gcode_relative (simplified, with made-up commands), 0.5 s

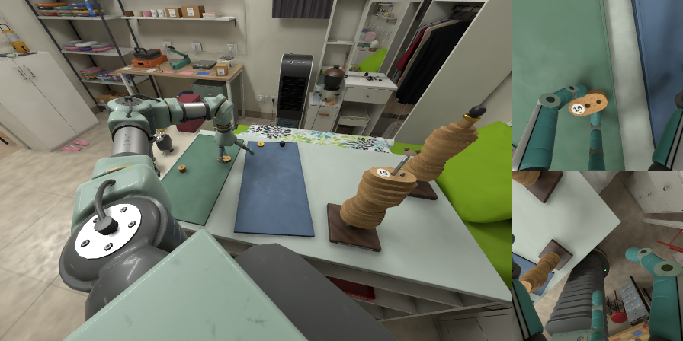R 572 -259 349, 0 0 -100, -70 -71 0, 131, tips 0 -112 126, 47 27 146, -47 27 146. L 434 561 24, -1 1 -100, 75 -66 -2, 96, tips 0 112 126, 23 -13 148, -24 -18 148. Base. Head 43 45. Camera 85 57 542, 51 48 -71, 68 -73 0

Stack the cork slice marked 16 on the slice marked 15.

T2 G91 G1 X4.1 Y-29.7 Z69.9 A0.3 B0.4 C-0.6 S81.3
